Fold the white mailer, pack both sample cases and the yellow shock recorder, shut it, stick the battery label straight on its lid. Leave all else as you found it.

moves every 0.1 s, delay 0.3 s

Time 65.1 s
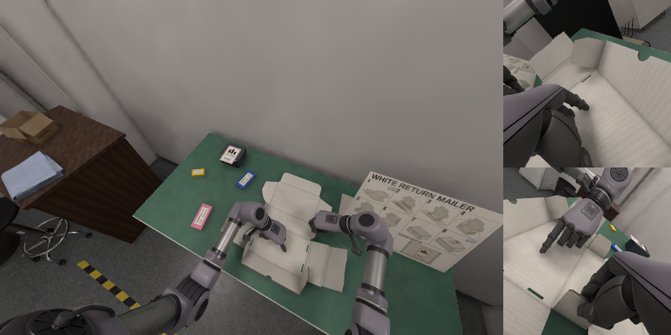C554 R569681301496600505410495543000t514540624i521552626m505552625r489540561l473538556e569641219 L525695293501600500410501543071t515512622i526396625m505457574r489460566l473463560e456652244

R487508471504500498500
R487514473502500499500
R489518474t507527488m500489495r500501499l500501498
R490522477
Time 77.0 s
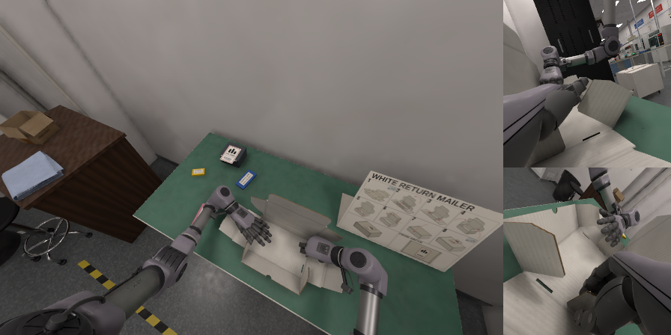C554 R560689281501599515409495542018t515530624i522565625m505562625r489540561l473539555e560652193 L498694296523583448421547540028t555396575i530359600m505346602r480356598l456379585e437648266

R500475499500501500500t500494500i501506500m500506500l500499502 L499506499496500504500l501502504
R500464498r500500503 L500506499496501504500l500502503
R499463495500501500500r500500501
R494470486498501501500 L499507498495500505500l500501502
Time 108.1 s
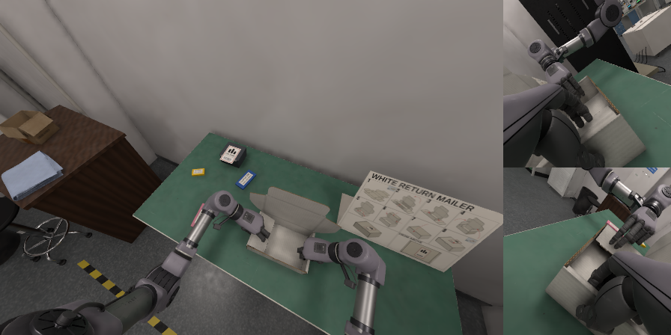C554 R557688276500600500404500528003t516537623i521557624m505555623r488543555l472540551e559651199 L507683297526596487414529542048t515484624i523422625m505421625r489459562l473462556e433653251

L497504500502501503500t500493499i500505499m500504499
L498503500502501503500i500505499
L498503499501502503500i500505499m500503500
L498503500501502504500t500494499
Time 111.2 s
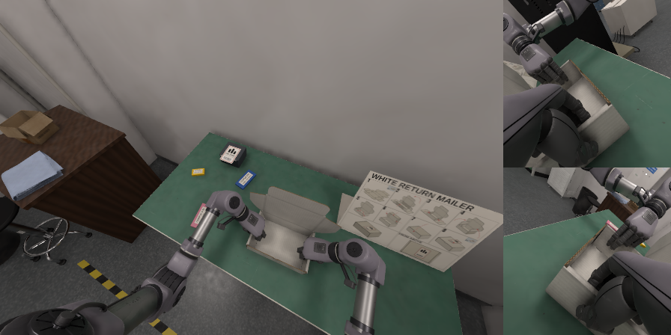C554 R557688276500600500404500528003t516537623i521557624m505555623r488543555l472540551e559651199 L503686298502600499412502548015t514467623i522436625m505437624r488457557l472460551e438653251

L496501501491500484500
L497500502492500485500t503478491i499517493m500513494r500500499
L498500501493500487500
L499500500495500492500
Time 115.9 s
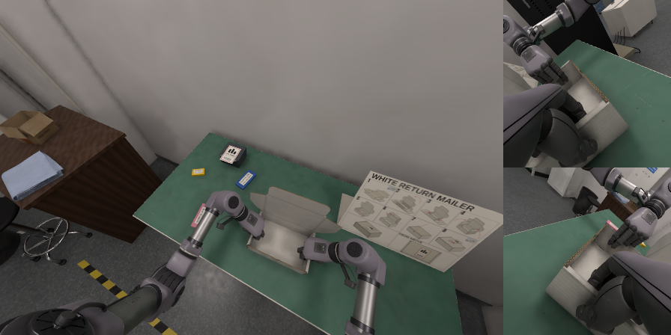C554 R557688276500600500404500528004t516537623i521556624m505555623r488543555l472540551e559651199 L503687298506600497413507549004t514464623i521444624m505446623r488456556l472460551e437653251

L498500501492499486500
L499500500495500492500
L500500500497500497500
hold
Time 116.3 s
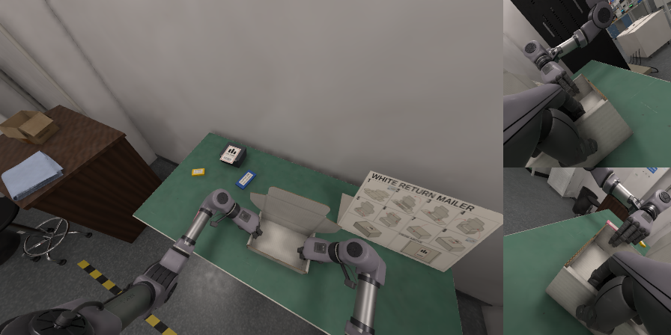C554 R557688276500600500404500528004t516537623i521556624m505555623r488543555l472540551e559651199 L503686298528595485417532546005t514464623i521444624m505445624r488456557l472459550e431652253

hold
L502501498503500506500
L503502497506500512500
L503505497506499513500
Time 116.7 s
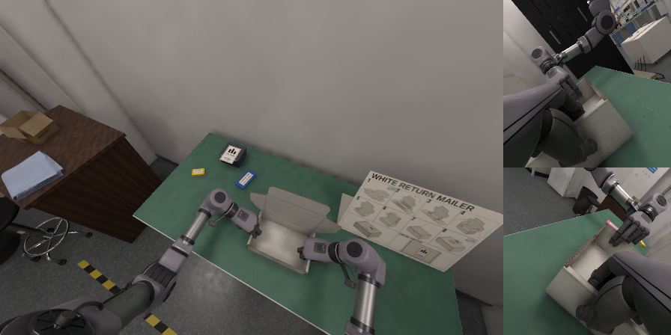C554 R557688276500600500404500528004t516537623i521556624m505555623r488543555l472540551e559651199 L503686298532593483419537546005t514464623i521444624m505445624r488456557l472459550e430652254

L503507498505499512500
L503510497505500511500
L503512496504500511500
R499504499 L503515496503500509500t505474488m500509495
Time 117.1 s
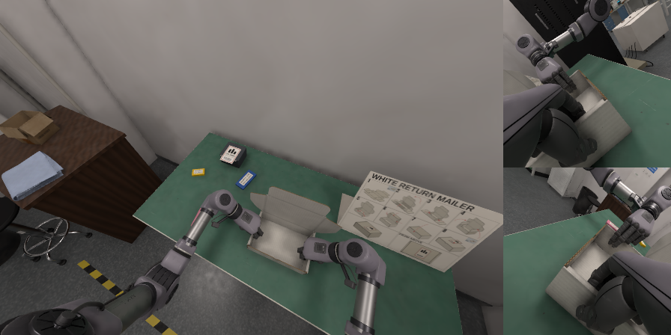C554 R557688276500600500404500528004t516537623i521556624m505555623r488543555l472540551e559651199 L503686298518598491414520547004t514463623i521443624m505444624r488457554l472459550e432652253

L504517496502500506500
L504519496500500504500
L504520495
L503520495
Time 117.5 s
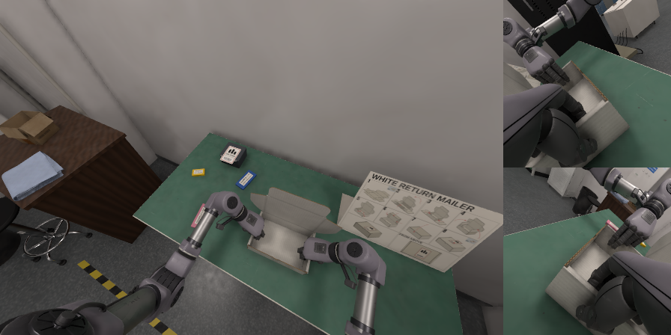C554 R557688276500600500404500528004t516537623i521556624m505555623r488543555l472540551e560651199 L503687298506600499413506548004t514464623i521444624m505446622r488457554l472459550e436653251

L503520495
hold
L502520495
hold
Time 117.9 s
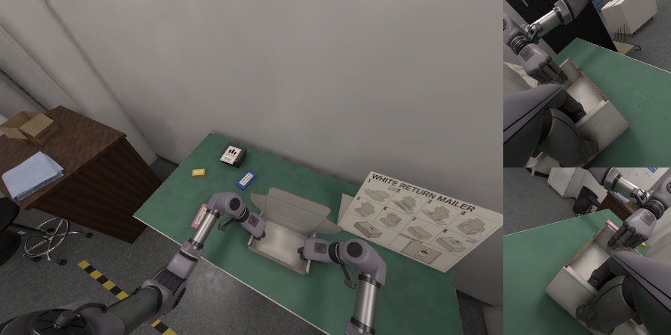C554 R557688276500600500404500529004t516536623i521556624m505554623r488543555l472540551e560651198 L504688298504600501413503549004t515466623i521447623m505448621r488457553l472459550e438653250

hold
R500503499t501513496i500494498m500496499 L501511497t501484495i500503499m500502499r500500501
R500503500t500499500i500499500m500499500 L500504499t500499500i500500501m500501500r500500501
R500503500i500501500m500501500 L500503500t500501500i500499500m500499500
Lt500501500
Rt500500499i500501500m500501500 Li500499499
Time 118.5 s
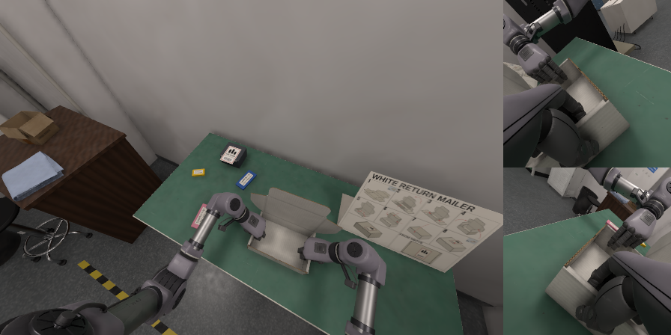C554 R557688276500600500404500529004t516536624i521556624m505554623r488543555l472540551e560651199 L504688298504600501413503549004t516466623i521447623m505448621r488457553l472459550e438653250

R501499499t500501500 L500500499m500499500
R501484499t500497500i500504500m500504500 L500485499t500502499i500496500m500496500
R500466500t500492500i501509500m500510500r500498504l500499503 L500467500t500506500i501491502m500489502r500501504l500502503
R500457501t499488500i501512501m500513501r500497506l501498505 L500457501t500509500i501488502m500486503r500501507l500501504
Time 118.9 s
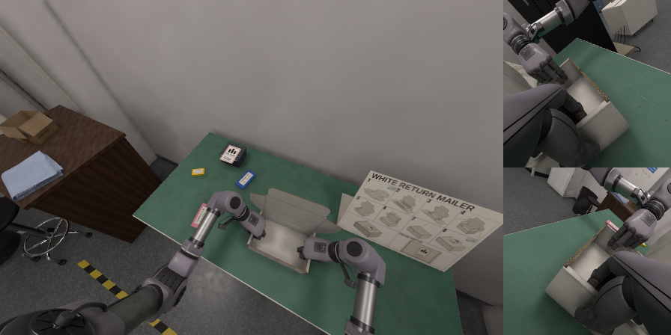C554 R557688277500600500404500528008t516534624i521557624m505556623r488543555l472540551e559651199 L504688299503600499413503548008t516469624i521446623m505447621r488457553l472459550e438653251

R500459501t499492500i501509501m500510502r500498507l501498506 L500459501t500506501i501490502m500489503r500502506l500501504
R500474500r500499506 L500474500i501494501m500494502r500501505l500501505
Rr500500505l500499503 Li500497500m500497501r500501506
Lt500499500i500498500m500498501l500501504
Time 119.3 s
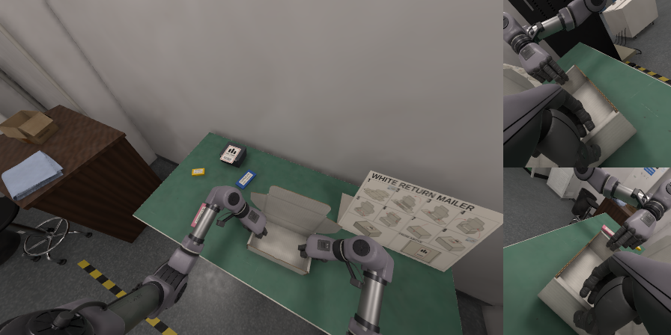C554 R557676277500600500404500528023t516527624i522566624m505565623r488541559l473539554e561650201 L504676298503600498412504548022t516474624i522437624m505437623r488458557l472461553e439652254

Lr500500504l500501502
Rl500500501 L500501500r500500502
hold
hold
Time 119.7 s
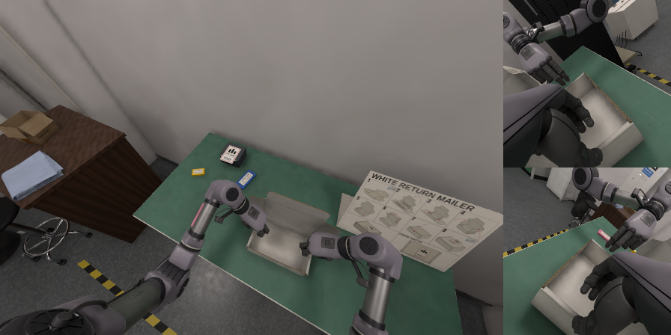C554 R557669276500600500404500528032t515523624i523570625m505569625r489540565l473537559e563649203 L504670298503600498412504548031t515477624i522431625m505431625r489460564l473462558e440651256

R500500501 L500501501
R500500502
hold
hold
hold
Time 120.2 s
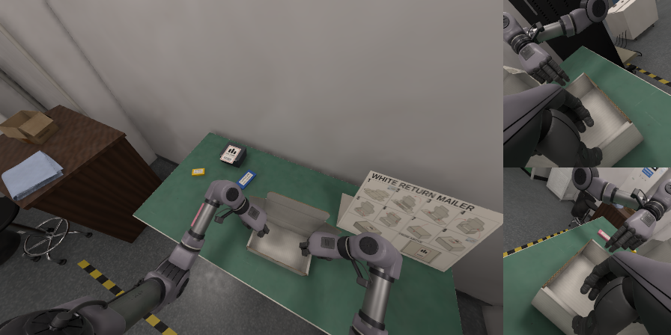C554 R557669277500600500404500528032t515523624i523570625m505569625r489541566l473537559e563649203 L504670298503600498412504548031t516476624i523430625m505430625r489460566l473462559e440651256

Lt499501500i500498501
Lt499508501i501489502m500494501r500501505l500500502
Lt499521502i502481502m500482502r500500524l501503514
Lt500527500i503471499m500471501r499473550l499490539
Lt501527498i502475497m500476500r496446550l492458547
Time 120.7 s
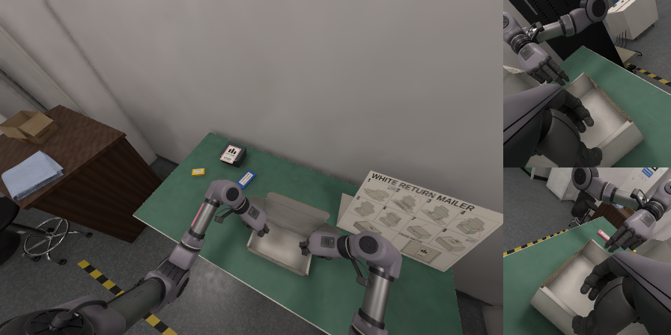C554 R557669277500600500404500528032t515523624i523570625m505569625r489541566l473537559e563649203 L504670299503600498412504548032t515477624i523429626m505430625r489460566l473462559e440651256

Lt501518497m500480498r495436530l487436529
Ll490450508
Li500498500r498483498l495475496
Li500499500r499494498l498492497
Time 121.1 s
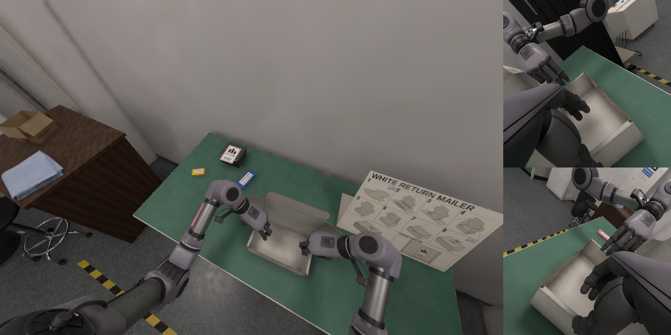C554 R557669277500600500404500528032t515523624i523570625m505569625r489541566l473537559e563649203 L504670299503600498412504548091t515506625i526398625m505402627r487425621l469441607e440651256

Rt500500501i500502501m500501500 Lr500497499l499494497
Rt500492502i501511502m500506501r500498505l500500501
Rt500480502i502519502m500518502r500500525l501497514
Rt500470499i503529499m500524502r499527550l499511539
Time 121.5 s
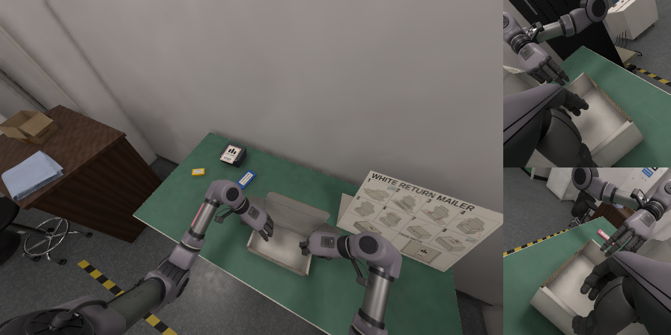C554 R557669277500600500404500528032t515523624i523570625m505569625r489541566l473537559e563649203 L504670299503600498412504548096t515512623i526394624m505394625r484395622l461402605e440651256

Rt500474498i502525497m500525500r496555550l492543547
Rt500483497m500520498r495564529l487564529
Rt500492498m500513498l489551507
Rr498516498
